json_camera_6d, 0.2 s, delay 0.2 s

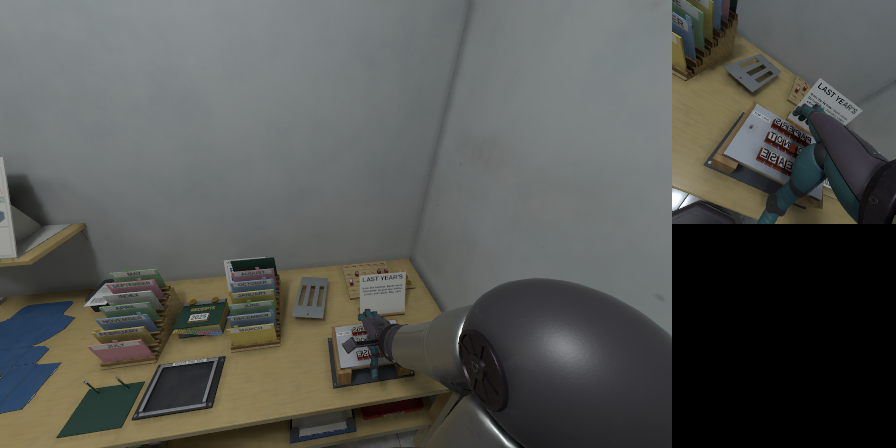R 89 355 650, -9 84 53, -11 -54 84, 96, tips 15 -36 106, 21 130 107, 4 130 108, -13 130 105, -30 122 88. Base. Camera 785, 0 -84 -54
{"arm": {"position": [0.089, 0.355, 0.650], "rotation": [-0.990, -0.021, -0.141, -0.108, -0.539, 0.835], "gripper": 0.096, "thumb": [0.015, -0.036, 0.106], "index": [0.021, 0.130, 0.107], "middle": [0.004, 0.130, 0.108], "ring": [-0.013, 0.130, 0.105], "little": [-0.030, 0.122, 0.088]}, "base": [0.000, 0.000, 0.000]}

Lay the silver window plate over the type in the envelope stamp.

{"arm": {"position": [0.075, 0.332, 0.658], "rotation": [-0.958, 0.073, -0.276, -0.272, -0.529, 0.804], "gripper": 0.096, "thumb": [0.015, -0.033, 0.109], "index": [0.021, 0.126, 0.110], "middle": [0.004, 0.126, 0.111], "ring": [-0.012, 0.126, 0.108], "little": [-0.030, 0.123, 0.087]}, "base": [0.000, 0.000, 0.000]}
